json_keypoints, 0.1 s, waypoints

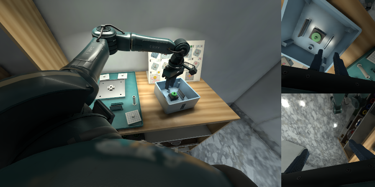R 295 -294 320, 0 0 -100, 0 100 0, 110. L 500 217 128, 1 0 -100, -98 18 -1, 30. Base. Head 43 46. Camera 88 56 482, 51 48 -71, 69 -73 0
{"right": {"points": [294.9, -294.2, 440.1, 294.8, -359.0, 320.0, 295.0, -229.0, 320.2]}, "left": {"points": [498.6, 216.6, 247.6, 475.1, 221.4, 127.4, 524.2, 212.2, 127.8]}, "base": [0.0, 0.0, 0.000], "head": [0.757, 0.795]}

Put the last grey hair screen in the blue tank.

{"right": {"points": [294.8, -294.2, 440.4, 294.8, -359.1, 320.4, 294.9, -229.1, 320.4]}, "left": {"points": [360.3, 305.4, 237.6, 337.4, 296.6, 117.6, 384.0, 314.5, 117.7]}, "base": [0.3, 0.1, -0.001], "head": [0.752, 0.794]}
